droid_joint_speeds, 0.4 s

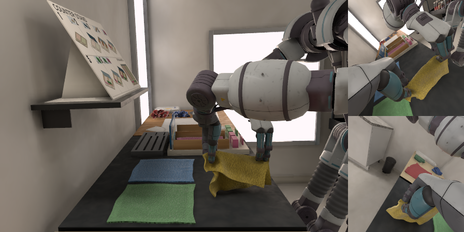R joints 71 10 -84 115 51 -66 10, 370 291 122, 0 1 -100, 0 100 1, 1, tips 22 48 151, 29 70 154, 6 69 153. L joints 46 68 -38 106 104 -73 -68, 546 350 144, 1 -1 -100, 1 100 -1, 0, tips 22 -43 154, 31 -63 155, 6 -64 155. Torso joints 526. Base. Camera 597 1208 434, 7 -98 -18, -100 -7 -4

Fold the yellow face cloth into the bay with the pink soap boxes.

[-0.04, -0.05, -0.03, -0.07, -0.05, 0.03, -0.01, 1.00, 0.000, 0.000, 0.000, 0.000, 0.000, 0.000, 0.000, 0.000, 0.000, -0.10, 0.05, 0.01, -0.08, 0.04, 0.05, -0.17, 1.00, 0.000, 0.000, 0.000, 0.000, 0.000, 0.000, 0.000, 0.000, 0.000, 0.000, 0.000, 0.000, 0.000]
